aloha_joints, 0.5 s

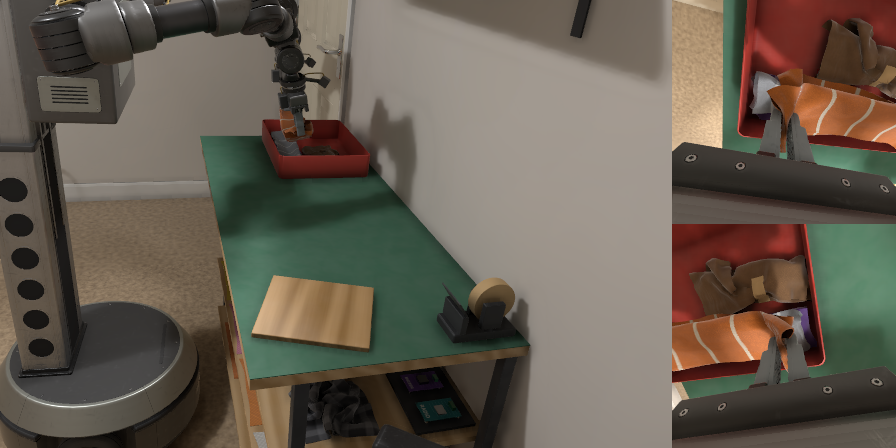R joints 104 -14 -115 70 -60 11 -6, 572 103 129, 20 11 -97, 7 -99 -10, 9. L joints 110 42 -125 94 -62 15 -35, 564 344 130, 6 -10 -99, 5 -99 10, 9. Torso joints 676. Base. Camera 327 -1428 608, 21 87 -44, 98 -20 8
[1.925, 0.730, -2.175, 1.643, -1.074, 0.254, -0.615, 0.08, 1.810, -0.253, -2.003, 1.218, -1.050, 0.186, -0.099, 0.09, 0.676, 0.000, 0.000, 0.000]

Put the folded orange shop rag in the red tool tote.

[1.837, 0.737, -2.194, 1.631, -1.005, 0.190, -0.631, 0.07, 1.726, -0.274, -2.043, 1.187, -1.010, 0.126, -0.106, 0.07, 0.676, 0.000, 0.000, 0.000]
